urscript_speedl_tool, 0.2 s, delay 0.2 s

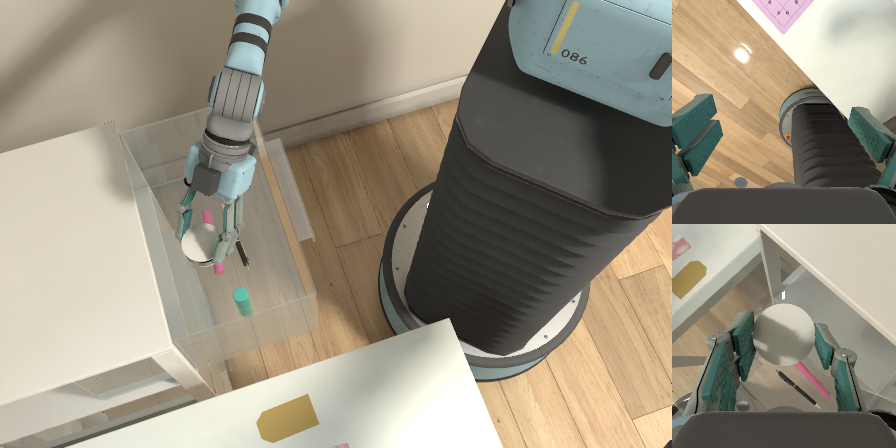R -190 987 394, -28 79 -55, -89 1 46, 58. L 318 897 3, 0 100 0, -90 0 44, 120. Camera 1223, 0 92 39, 100 0 0

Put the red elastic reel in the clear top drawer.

speedl(in_tool([-0.080, 0.068, 0.191, -0.01, -0.02, 0.00]), a=5) # right
rq_move(153) # right
speedl(in_tool([0.000, 0.000, 0.000, 0.00, 0.00, 0.00]), a=5) # left
rq_move(0) # left
